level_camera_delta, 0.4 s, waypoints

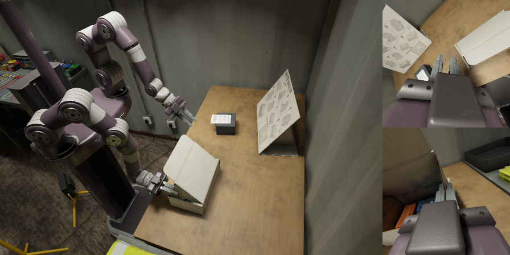R -167 818 493, 89 5 -44, -45 11 -89, 6. L -82 644 739, 65 70 -30, -75 50 -44, 20. Base. Camera 928, -9 67 73, 99 13 0

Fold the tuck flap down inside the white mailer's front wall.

R500501500500500500494 L495492441526524496541 B500500500
